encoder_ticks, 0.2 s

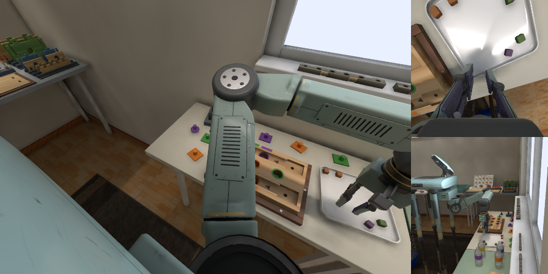R joints -34 107 81 120 70 89 111, 576 -196 75, 0 1 -100, -33 -94 0, 25. Torso joints 585. Base. Camera 223 43 514, 58 37 -73, 54 -84 0
1664,3269,2967,3418,2849,3063,3315,25,585,0,0,2048

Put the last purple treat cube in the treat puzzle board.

1762,3265,2997,3349,2868,3058,3330,25,585,0,0,2048
